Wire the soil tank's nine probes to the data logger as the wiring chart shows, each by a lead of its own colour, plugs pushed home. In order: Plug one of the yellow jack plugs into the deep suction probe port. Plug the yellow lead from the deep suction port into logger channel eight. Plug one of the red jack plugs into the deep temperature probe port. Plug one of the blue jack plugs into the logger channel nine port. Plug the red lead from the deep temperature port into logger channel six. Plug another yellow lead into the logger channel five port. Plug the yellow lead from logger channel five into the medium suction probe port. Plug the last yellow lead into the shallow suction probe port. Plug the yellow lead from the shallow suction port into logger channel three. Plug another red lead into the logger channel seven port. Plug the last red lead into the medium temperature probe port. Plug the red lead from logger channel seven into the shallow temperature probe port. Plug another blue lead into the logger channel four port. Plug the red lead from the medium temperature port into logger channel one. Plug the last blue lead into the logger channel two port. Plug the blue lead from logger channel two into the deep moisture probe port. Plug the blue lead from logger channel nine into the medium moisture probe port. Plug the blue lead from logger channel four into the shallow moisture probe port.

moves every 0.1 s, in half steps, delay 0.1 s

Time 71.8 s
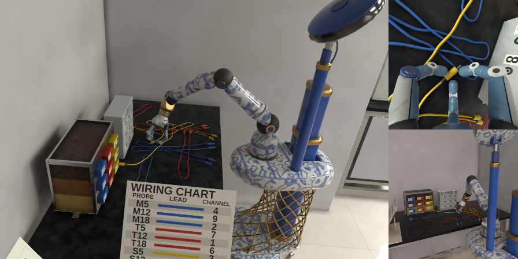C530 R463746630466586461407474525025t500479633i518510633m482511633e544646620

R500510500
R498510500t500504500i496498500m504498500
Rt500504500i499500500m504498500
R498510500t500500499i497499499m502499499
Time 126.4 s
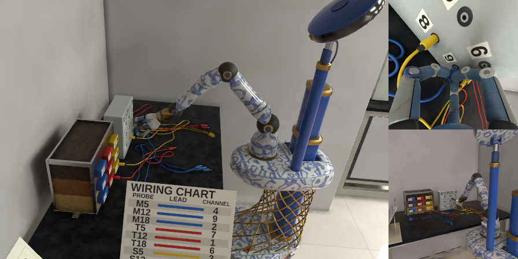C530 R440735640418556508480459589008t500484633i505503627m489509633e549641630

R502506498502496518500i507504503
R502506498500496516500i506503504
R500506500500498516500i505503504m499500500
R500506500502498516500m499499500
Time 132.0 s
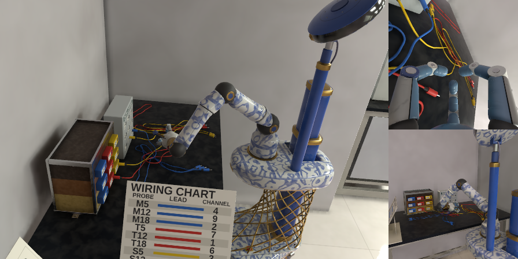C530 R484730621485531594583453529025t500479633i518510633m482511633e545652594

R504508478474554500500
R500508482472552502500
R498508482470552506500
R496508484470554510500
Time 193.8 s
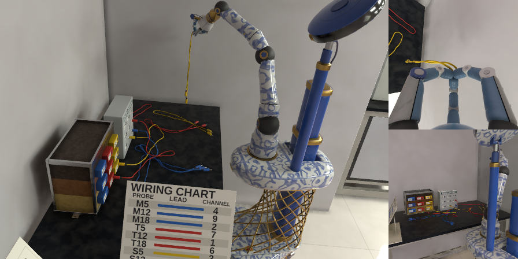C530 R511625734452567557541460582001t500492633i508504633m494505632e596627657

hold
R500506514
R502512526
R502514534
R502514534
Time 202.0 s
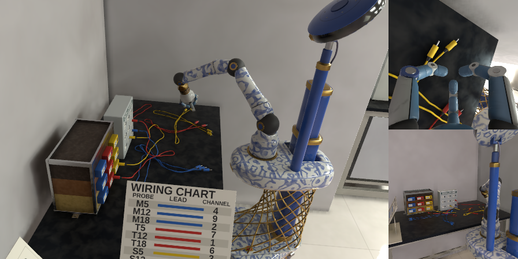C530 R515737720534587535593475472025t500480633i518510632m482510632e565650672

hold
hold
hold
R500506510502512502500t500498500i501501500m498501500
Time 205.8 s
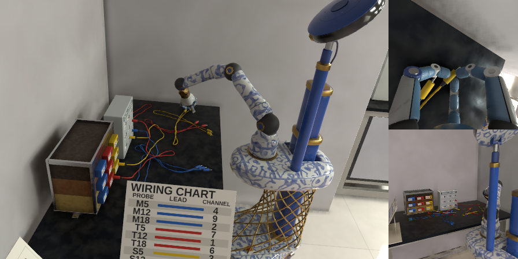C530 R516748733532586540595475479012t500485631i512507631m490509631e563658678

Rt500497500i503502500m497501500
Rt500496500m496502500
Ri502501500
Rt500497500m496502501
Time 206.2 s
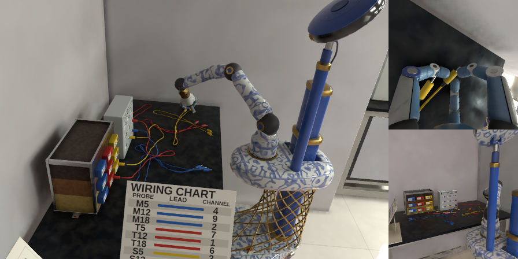C530 R516748733532586541595475479017t500483630i515509631m489510630e563658678

Rt500497501
Rm496501502
R498502496500496498500
R492504490500492498500
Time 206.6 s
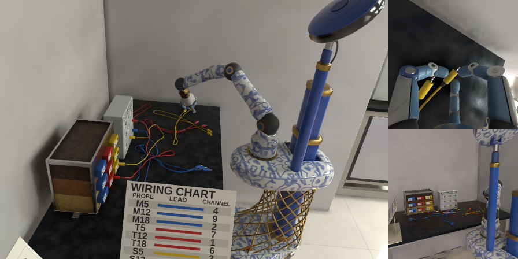C530 R516748733532586541595475479021t500481630i516509631m486512630e563658678

R490504488500492500500
R494506492
Rt500504502i497499501m499496502
R500508498m500496502
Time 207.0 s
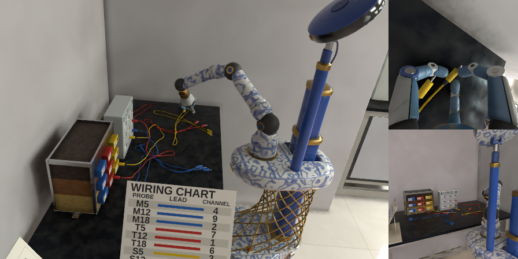C530 R514748732530586542595475483022t500481631i516509631m486513630e563657677

Ri497498501m500495502
R500512500t500504501i501500500m501495501
Rm502495500
Rt500500499i497499498m500496499
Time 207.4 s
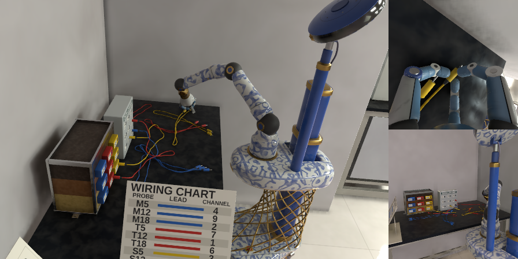C530 R514748731530586542595475483015t500486632i516509632m489511632e563657677

Rt500500498i494497497m500496498
hold
Ri495498499
Ri497498500
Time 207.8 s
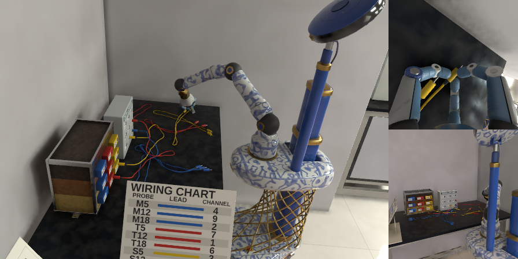C530 R514748731530586542595475483013t500486631i514508630m489510631e563658677

hold
R500498502
R500474500
R496450490502494500500i499500501
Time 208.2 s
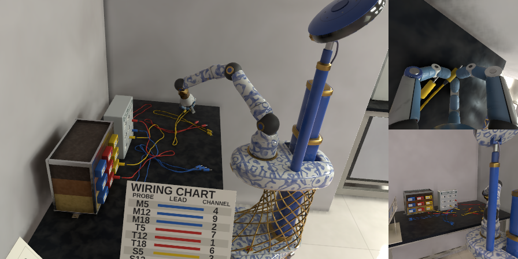C530 R514747732530586542595475483012t500486631i512506630m489509631e563656677

R488432474502486498500t500501500i499500500m500498500
R474438446502472498500m500499500e516456470
R455454416504456498500m501499500e514452460
R445466396506446496500t500501500e510452454
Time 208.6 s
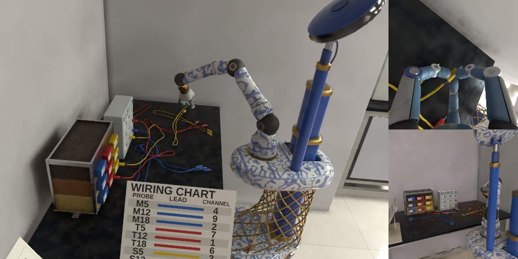C530 R511736726526585546596474494012t500486631i511506631m488508632e566650672

R441470388506442496500m502499499
R443470390506440498500t500502500
R443470388506440500500t500502499i499499499m503498498
R443470388506440500500t500503499i498499499
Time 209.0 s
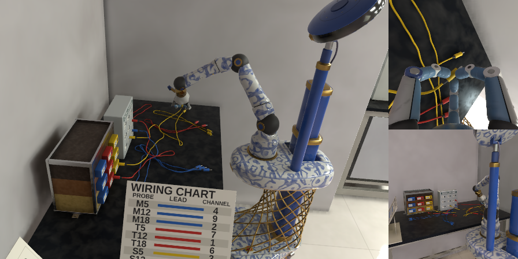C530 R498728704505582557590472532012t500486632i511506631m488509632e568640662

R443470392506442500500m504497498
R445470394506442500500i498499500
R443470392506440502500e512484476
R443470392504440502500m504497497
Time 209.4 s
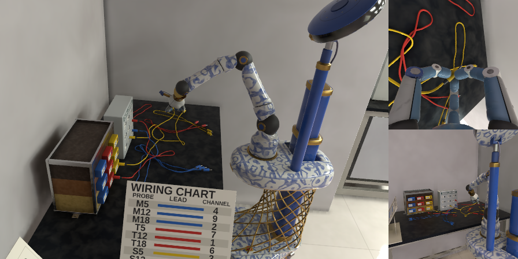C530 R485722681479579558568470567010t500487632i510506630m489509632e570634653

R443468392504440502500t500503498
R443470392504440504500
R443470394504440506500
R443470396504440506500
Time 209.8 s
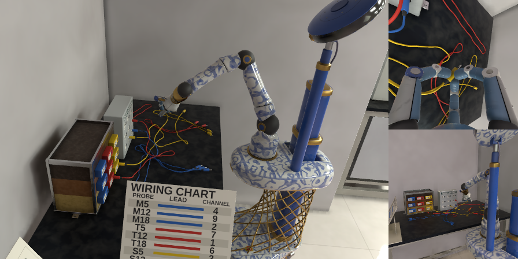C530 R472715657454576546534468588010t500487632i509505630m489509632e571631649

R443470398502440506500e492508510
R441474400502440506500e482516520
R439478402500442506500e472524522
R441498416500452506500e460534522
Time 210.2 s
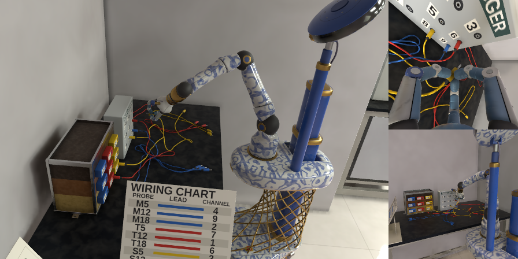C530 R459709635435573523494466594009t500487632i509505630m489509632e569633649

R446532446500466504500e450542518
R454552474498480502500e450542512
R466552492e462534506
R482538502e476522504
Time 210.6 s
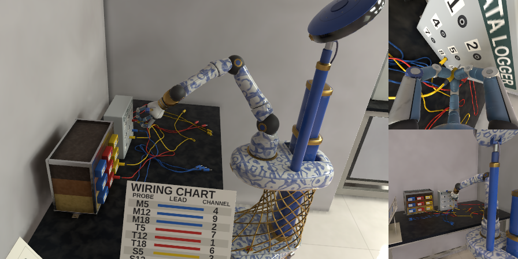C530 R447713621430571505470465589009t500487632i509505630m489509632e559641653

R492518504
R498504504500500502500t500502499i501500501m503497498
Rm502497498
hold
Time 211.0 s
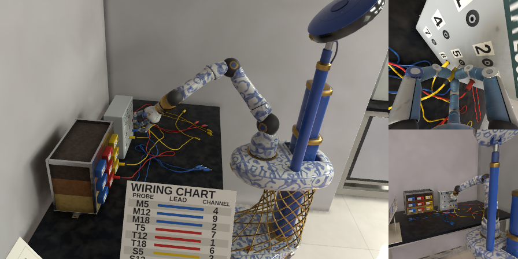C530 R444718621429571504470465589009t500487632i509505630m489510632e556643653

R496504504
R486510506502502498500
R482514508502502496500
R486512506
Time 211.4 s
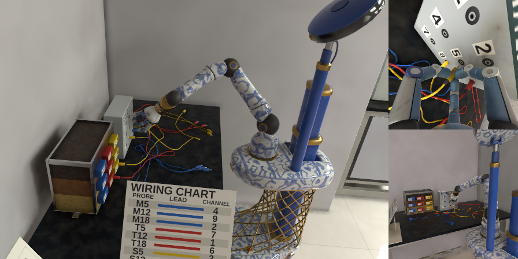C530 R443720622430571505470465589010t500487632i510505631m489509632e553646653

R492510506
R492508506
R494504504
R496498500
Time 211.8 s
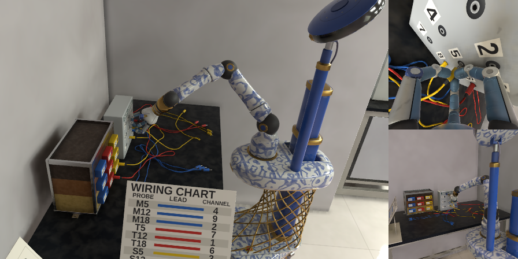C530 R441722623431572505470465589010t500487632i510505631m489509632e552647654

R496496498
R496496498
hold
R498498498
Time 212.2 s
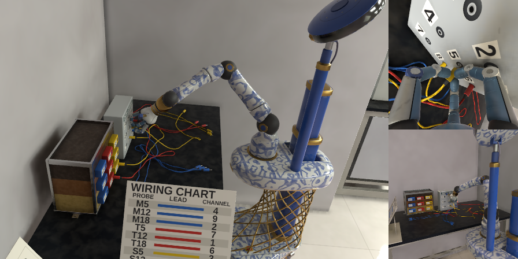C530 R440721623430572505470465589010t500486632i510505631m489509632e552647653

Rt500501499i500501500
hold
hold
R498500500500500504500t500503498i498499498m504497497
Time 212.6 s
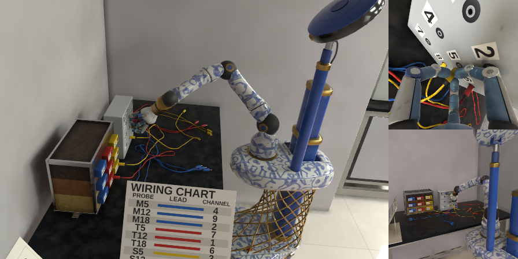C530 R440721623430572505470465589010t500486632i510506631m489509632e552647653

R498498500500500508500t500504498i497498498
R498498498500500510500
R496496498500500510500m504496497
R496498498500500510500t500505497i498499499m506495496
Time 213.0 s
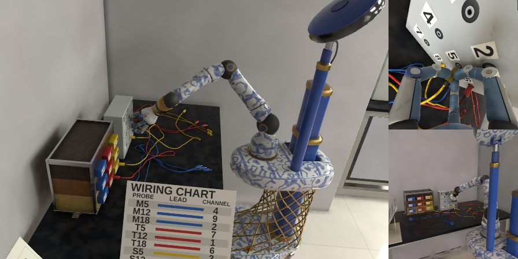C530 R440721623427568505472463589008t500487632i508504629m489509632e552646653

R496498498502500512500i497499498m507495495
R496498498500500512500t500506496i496498497m508494494
R494498498500498510500t500507496i496497497m509493493
Rt500508495i495497497m510492492
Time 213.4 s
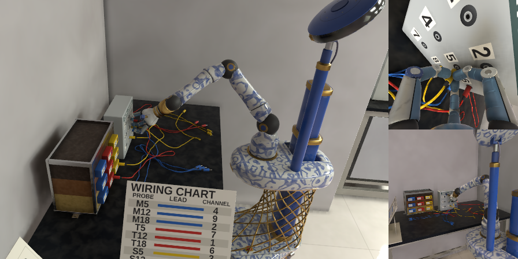C530 R439720623422562506475461589007t500487632i507504628m490510632e553646652

Rm511491491
hold
Rt500509494
Rt500510493i494497496m512489489
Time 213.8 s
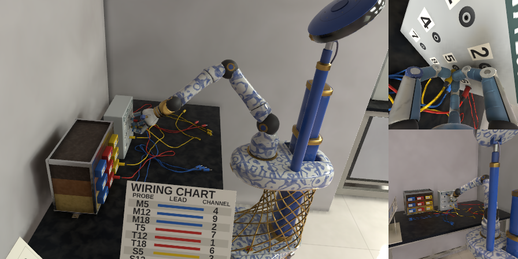C530 R438720623420560506476460588007t500487632i506503628m490510632e553646653

R496500498t500512492i492496494m514488487
R492500498
Rt500513491
Ri494497496m512487488
Rt500510494i494497497m508490493
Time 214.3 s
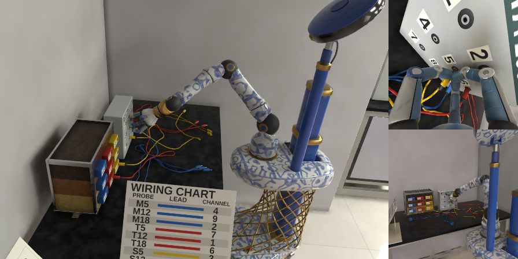C530 R437720623420560505476460588000t500489631i503502626m495508629e552646652

Rt500500502i506504507m496497504
Rt500502500i502501504m499495501
Rt500500501i505503505m497498502
Ri504503503m499499501
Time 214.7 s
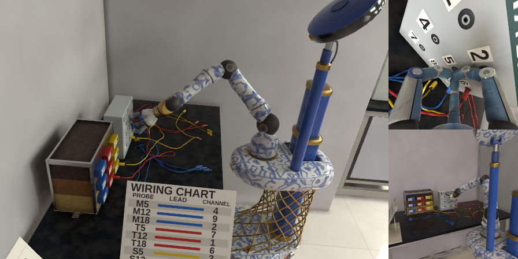C530 R438720623420560505476460588002t500490632i506503630m492505631e552646652

Ri505504504m499500501
R500500500t500498500i507505504m498501501
R508500500i508505504m498501500
R514500500
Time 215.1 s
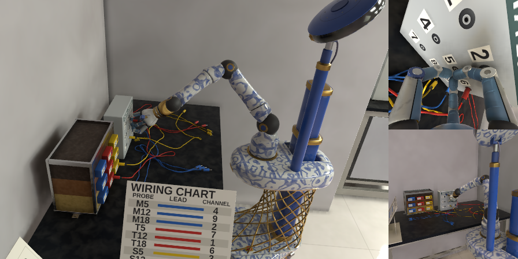C530 R438720623420560505476460588006t500488633i508505631m490506633e552646652

R518500500500500496500i506504503
R518500500500500492500i500500499
R514500502500502488500i497498498
R512500502500502484500
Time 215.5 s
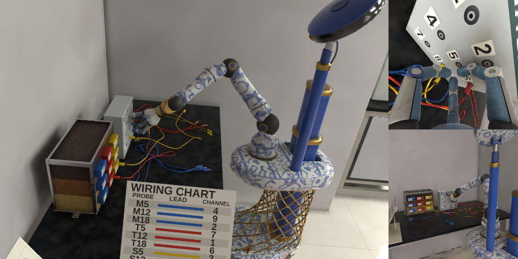C530 R442720622422563505474461588012t500487633i514508634m489507632e555644652

R510498500500500484500
R508498498498500484500
hold
R502500500500500496500
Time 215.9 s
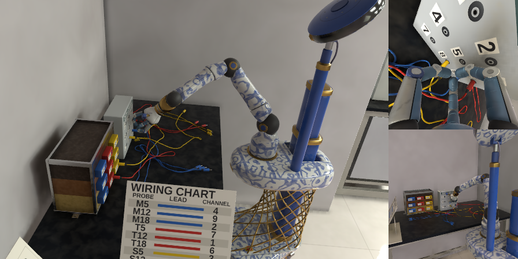C530 R444720622430571505470465589010t500487633i511506633m489507632e555643651

hold
hold
R516492500t500497500i502501500m497501500
R532484498
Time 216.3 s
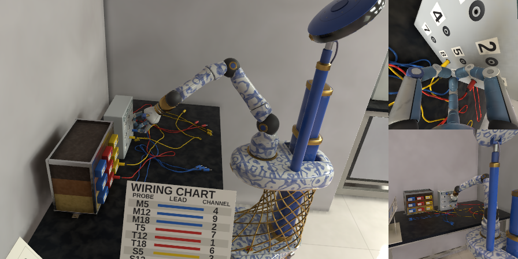C530 R445720622431572505470465589010t500486633i511506632m489507632e556642651

R542474498500500506500t500494499i505503500m495503500
R542470498500500512500
R540462500500500520500t500497500
R536460498502500526500
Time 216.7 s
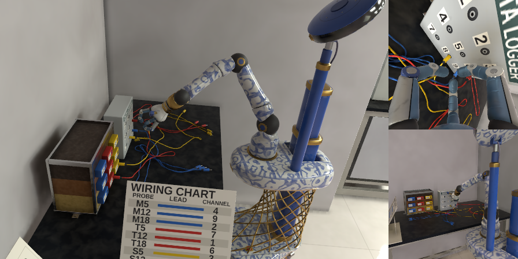C530 R454713622424565505474462589021t500481632i516509632m484509632e567633648

R528466496502500524500
R520476498500500520500
R510486500
hold
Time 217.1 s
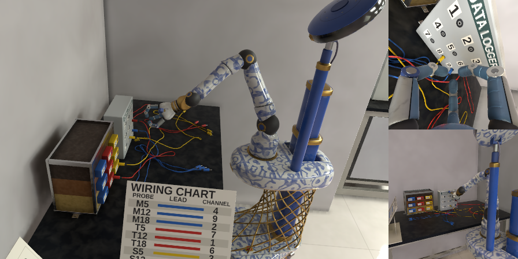C530 R458707622416553506480458588022t500480633i516509633m484510632e573630647

hold
hold
hold
Re504490476
Re508482454
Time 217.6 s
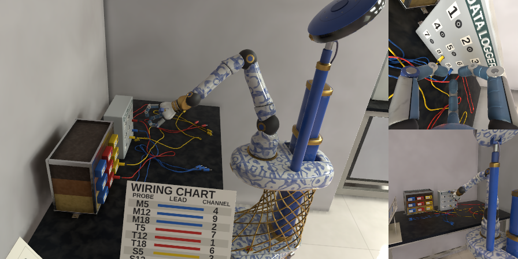C530 R458707621416553506480458588022t500480633i516509633m484510632e573630647

Re510482448
R502498500e510484452
Re508488458
R500498500e506490462
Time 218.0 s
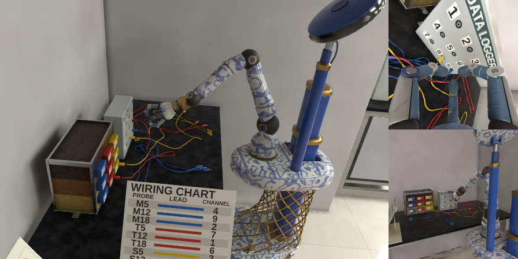C530 R458707621416553506480457588022t500480633i516509633m484510632e575626635

R500498500500500500500e504494476
Re502498490
hold
hold
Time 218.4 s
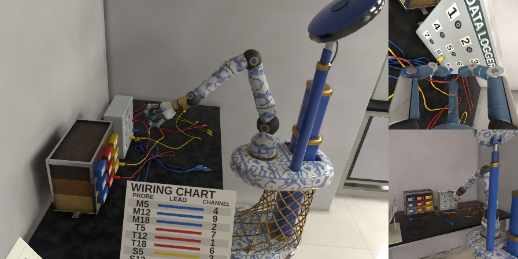C530 R458707621415553506480457588022t500480633i516509633m484510632e575625632

R502502500500498498500
R506508500500494490500
R512516500500490482500
R514518498500490482500
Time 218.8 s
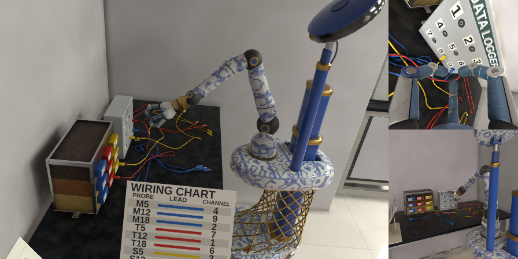C530 R459708621418557504475459588022t500480633i516509633m484510632e576625631

R512514496500492486500
R508514494500492488500e498498452
R508512496500492486500
R512510498500492486500
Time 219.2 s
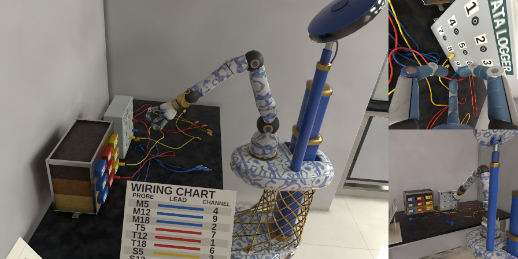C530 R461712620424565498465462585022t500481633i516509633m484510632e576624625

R514510502500494484500
R518526502502488474500
R526542494506478460500
R534548492510474452500
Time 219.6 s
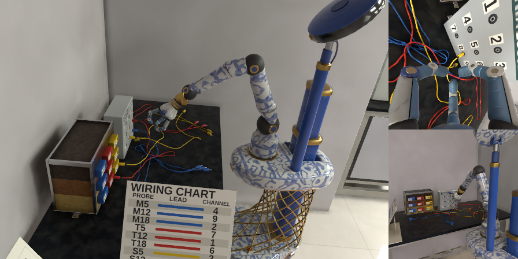C530 R465716619436576492451468581022t500481633i516509633m484510632e575625614

R536548492514472450500
R534550492516472450500
R532550490518474452500
R530548488518474456500
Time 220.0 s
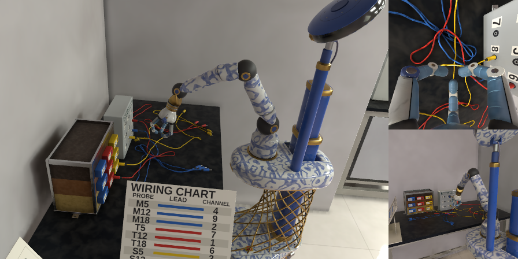C530 R474728616473596491425486564022t500481633i516509633m484510632e563632606

R528542488518476460500
R522534492516480468500
R516526494512486478500
R510516496506492488500
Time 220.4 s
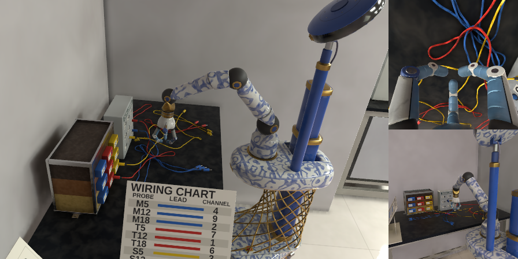C530 R479735614496600498415497552022t500481633i516509633m484510632e556638602

R504506498502496494500
hold
hold
R502500500500508500500
